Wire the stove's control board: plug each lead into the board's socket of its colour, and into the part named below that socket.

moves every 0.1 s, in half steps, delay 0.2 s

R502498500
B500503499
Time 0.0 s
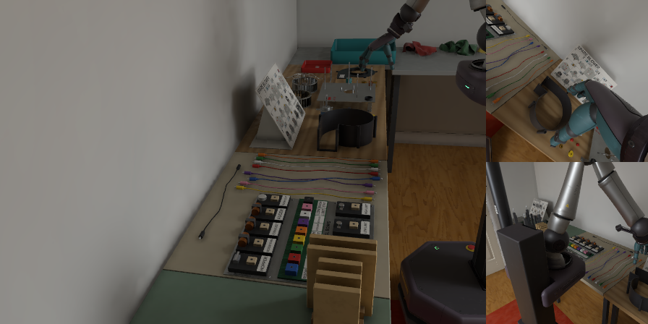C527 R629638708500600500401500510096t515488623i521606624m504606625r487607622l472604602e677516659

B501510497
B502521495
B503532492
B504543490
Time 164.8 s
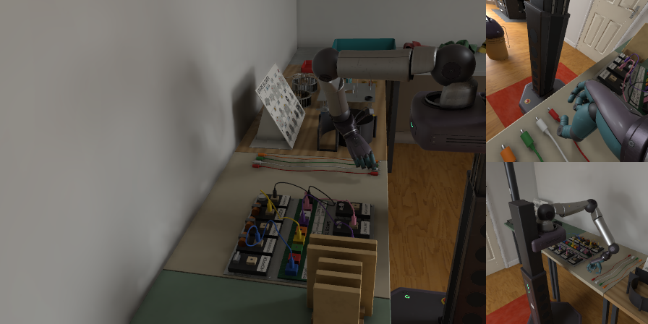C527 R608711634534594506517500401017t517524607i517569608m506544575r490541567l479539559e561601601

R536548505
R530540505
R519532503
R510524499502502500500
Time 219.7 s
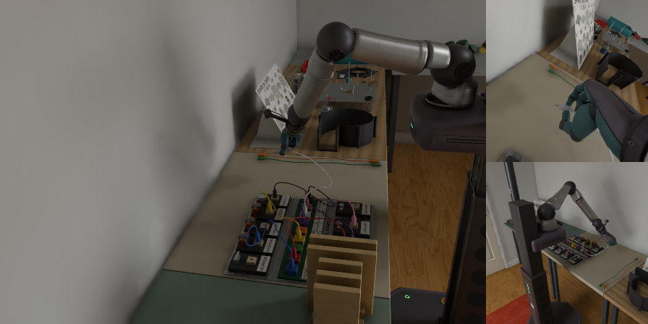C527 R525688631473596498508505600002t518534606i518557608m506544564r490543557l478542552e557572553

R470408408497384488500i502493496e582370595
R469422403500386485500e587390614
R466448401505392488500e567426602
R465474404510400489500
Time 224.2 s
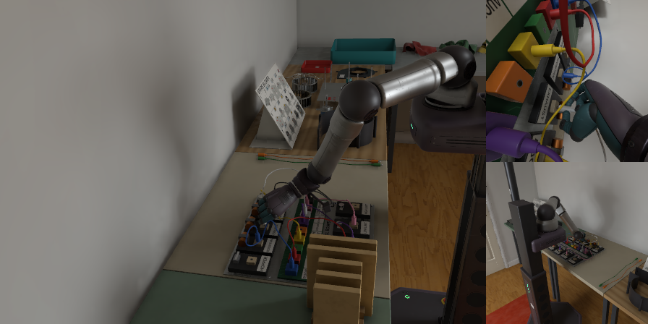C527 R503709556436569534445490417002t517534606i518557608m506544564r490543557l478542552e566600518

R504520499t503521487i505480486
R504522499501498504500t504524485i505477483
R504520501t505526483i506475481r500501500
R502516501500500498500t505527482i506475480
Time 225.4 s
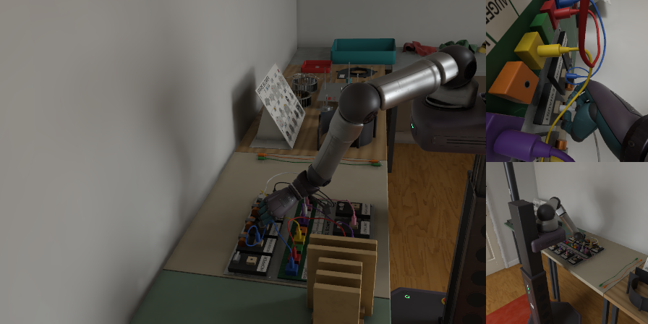C527 R503711556436569533445490417001t515535606i518558609m506545562r490543556l478541551e566602519

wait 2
Rt506527481
Rt505523485i505477482m500500501r500499500l500500501
Rt503510495i502492492m500499505r500498504l500500503
Rt501493500i499509498m500499508r500498507l501498507
Rt500487501i498515499m500499511r500498508l501498504
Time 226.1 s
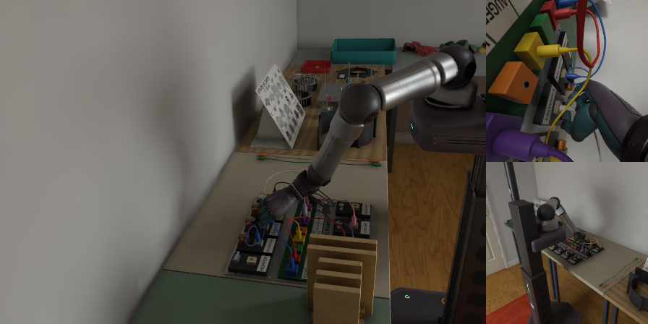C527 R503711556436569533446490417001t516535606i518558609m506545562r490543556l478542551e566602518

Rt500486500i498517500m500499507r500499507l500499503
Rt501489501i499510501r500499505l500500502
R501500504t501496500i500502500m500500503r500500504
Rm500501503
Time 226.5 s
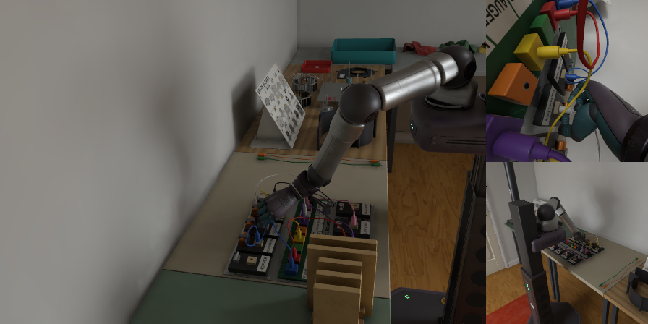C527 R503711555436569533446490417017t516524607i517570607m506543572r490540564l478540556e566602518

R506486500t500501500m500501503l500500501
R514464497
R523440492500500498500r499500500
R533424492500498494500m500500499r500500499l501499501
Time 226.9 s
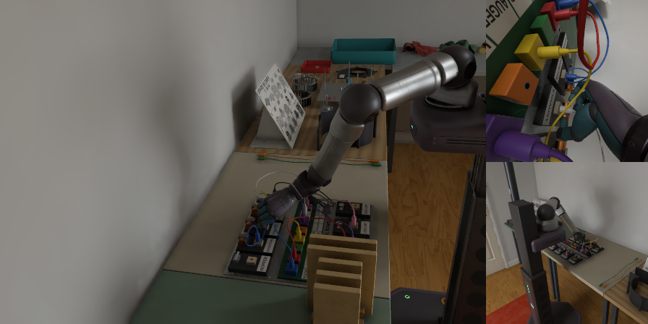C527 R503711555436569533446490417023t517520607i517573608m506544575r490540568l478540558e566602518

R541408492502496483500r500500498
R550396493504492468500e530362488
R565384502507490453500e540330504
R582376514508490442500e551310528
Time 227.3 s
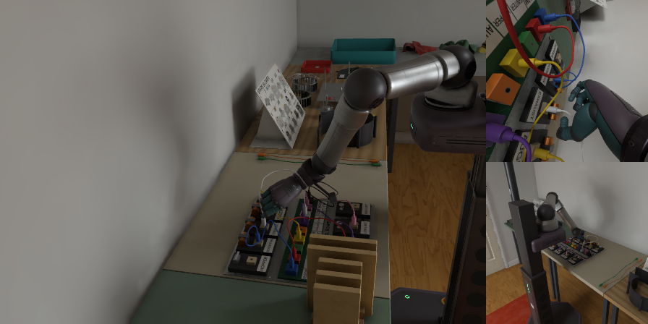C527 R508699554438572533446492416022t517521607i517573608m506544575r490540567l479539560e569589515

R598380535511492437500e557310554
R608392557511494437500e559338561
R615412580513496439500e551380555
R620434599513496439500e534424543
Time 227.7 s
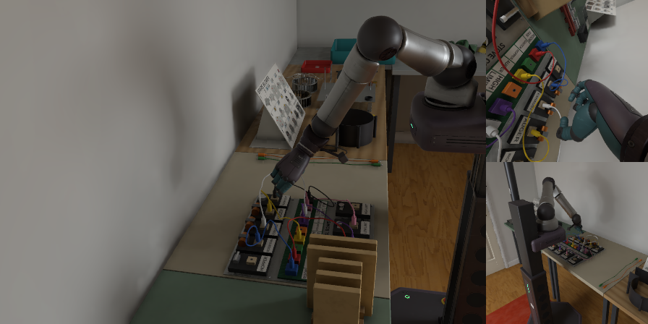C527 R521679555461586533452511413022t517521607i517573608m506544575r490540566l479539560e576559518

R624456615513496439500e507464535
R626476629512496441500e480500534
R623492636511494446500
R622502640508490450500
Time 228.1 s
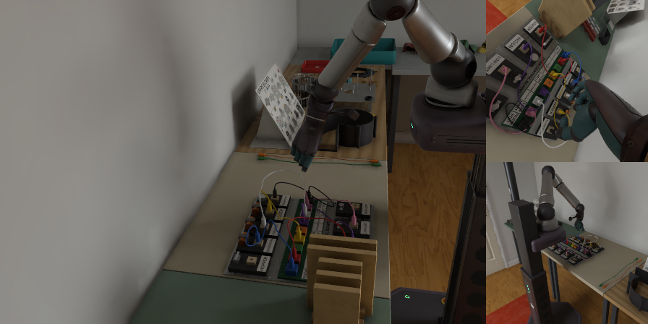C527 R543667570491592539463533413022t517521607i517573608m506544575r490540566l479539560e583542527

R621508641504484458500
R621514642499480465500
R619518641495474470500
R618524639489470474500
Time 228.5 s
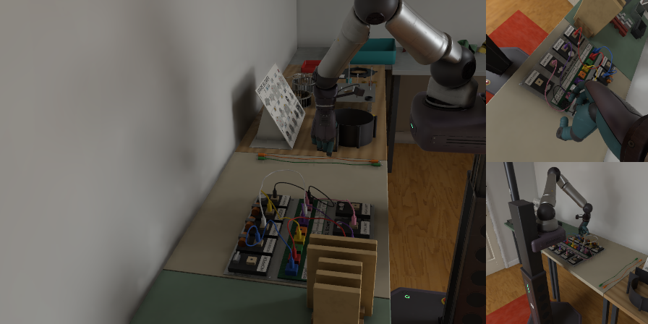C527 R565666593516589543480546414022t517521607i517573608m506544575r490540566l479539560e575547535

R617534635484466477500
R616548631479462481500
R612566624475460482500
R608582615473458482500e469616646
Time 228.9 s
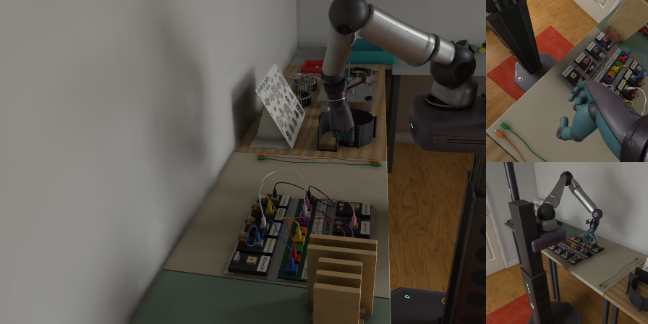C527 R585670617523588542502543410022t517521607i517573608m506544575r490540566l479539560e564556556

R598596601471456483500e482628633
R585606583471456483500e494632613
R571608567471458485500e502630588
R558604549473460484500e507624566
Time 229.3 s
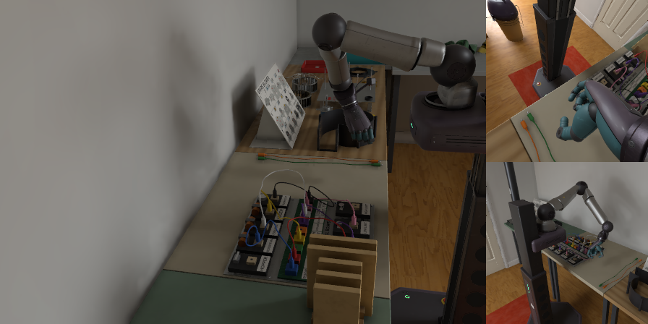C527 R604683638523592533529526408022t517521607i517573608m506544575r490540566l479539560e558574582

R546596536478466485500e512608548
R536586526482472486500
R525566518489482490500
R515536511495490495500
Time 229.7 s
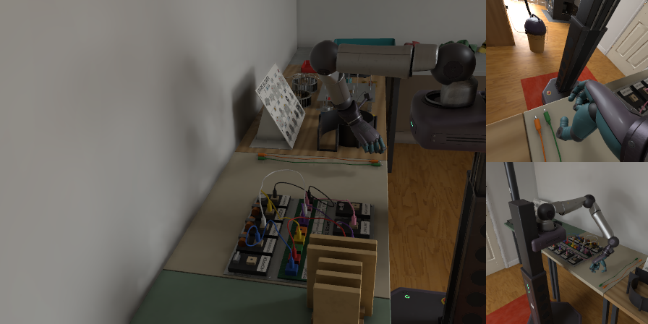C527 R615702648526594523553506415022t517521607i517573608m506544575r490540566l479539560e559596596

hold
hold
hold
hold
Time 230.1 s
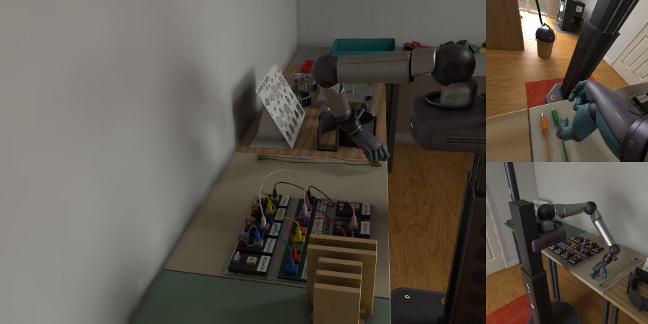C527 R618711650528594520560499420022t517521607i517573608m506544575r490540566l479539560e561605600

hold
hold
R500500498
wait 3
R514518507
R524536512
R529546517500502500500
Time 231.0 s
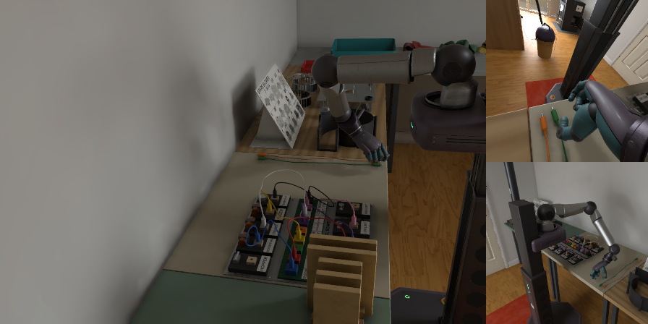C527 R618711650528594520560500420022t517521607i517573608m506544575r490540566l479539560e561605599

R524540514
R517532510
R509524504502504501500
R499516496502518501500
